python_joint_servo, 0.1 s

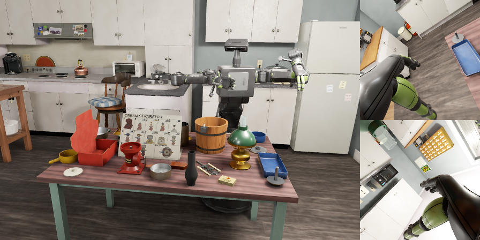R joints 90 62 -85 118 5 -40 -17, 607 -232 474, 93 -34 15, 36 92 -15, 96, tips 15 -12 123, 21 106 124, 4 106 125, -13 107 122, -28 104 102. L joints 94 43 -57 90 66 -98 38, 561 242 453, 0 0 -100, -100 0 0, 96, tips 15 12 123, 23 -106 124, 6 -106 125, -10 -40 66, -21 -39 60. Torso joints 433. Base. Camera 2168 -589 748, -95 6 -30, 6 100 1
right.servo_j([1.568, 1.086, -1.476, 2.065, 0.096, -0.694, -0.302])
right.gripper.move(0.096)
right.move_thumb(0.015, -0.012, 0.123)
right.move_index(0.021, 0.106, 0.124)
right.move_middle(0.004, 0.106, 0.125)
right.move_ring(-0.013, 0.107, 0.122)
right.move_little(-0.028, 0.104, 0.102)
left.servo_j([1.641, 0.754, -1.001, 1.572, 1.158, -1.710, 0.671])
left.gripper.move(0.096)
left.move_thumb(0.015, 0.012, 0.123)
left.move_index(0.023, -0.106, 0.124)
left.move_middle(0.006, -0.106, 0.125)
left.move_ring(-0.010, -0.040, 0.066)
left.move_little(-0.021, -0.039, 0.060)
torso.move(0.433)
base.move(0.000, 0.000, 0.000)

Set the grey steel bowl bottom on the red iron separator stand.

right.servo_j([1.603, 1.088, -1.470, 2.073, 0.352, -0.886, -0.024])
left.servo_j([1.643, 0.752, -0.999, 1.569, 1.158, -1.713, 0.669])
left.move_ring(-0.010, -0.040, 0.067)
torso.move(0.431)
